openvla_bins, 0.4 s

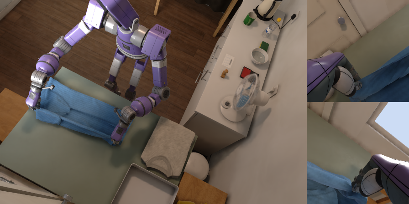R -720 30 1546, -19 42 89, -42 78 -46, 0, tips 16 41 125, 22 50 125, 8 51 125, -13 47 122. L -239 227 1555, -20 45 87, 42 -77 49, 0, tips 15 -45 121, 16 -59 125, 3 -55 124, -12 -52 122. Base. Camera 2426, 16 -39 -91

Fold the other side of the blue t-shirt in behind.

131 120 147 123 126 128 0 128 128 128 128 128 128 128 128 128 128 128 128 134 122 147 117 123 128 0 128 128 128 128 128 128 128 128 128 128 128 128 128 128 128
